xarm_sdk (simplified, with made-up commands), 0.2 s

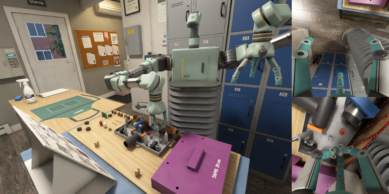R 425 -189 65, 0 1 -100, -91 42 0, 10, tips 0 -13 146, 12 7 146, -11 6 146. L 344 225 287, 0 0 -100, 21 -98 0, 142, tips 0 82 147, 71 -41 147, -71 -41 147. Base. Camera 1006 -72 445, -91 -25 -34, -24 97 -7
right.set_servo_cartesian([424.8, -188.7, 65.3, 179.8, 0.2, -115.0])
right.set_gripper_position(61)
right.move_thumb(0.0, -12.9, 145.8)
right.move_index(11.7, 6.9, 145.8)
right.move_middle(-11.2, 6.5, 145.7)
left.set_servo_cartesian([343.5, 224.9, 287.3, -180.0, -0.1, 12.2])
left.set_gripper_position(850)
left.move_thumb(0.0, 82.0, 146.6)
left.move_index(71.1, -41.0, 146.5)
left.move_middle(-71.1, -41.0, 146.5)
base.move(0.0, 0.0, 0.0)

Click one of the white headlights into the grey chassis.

right.set_servo_cartesian([424.7, -189.3, 63.1, 179.8, 0.3, -115.0])
right.set_gripper_position(0)
right.move_thumb(0.0, -0.5, 139.0)
right.move_index(-4.8, -2.1, 136.2)
right.move_middle(5.2, -2.3, 136.2)
left.set_servo_cartesian([343.4, 224.7, 287.3, -179.9, -0.1, 12.2])
base.move(0.0, 0.1, 0.0)
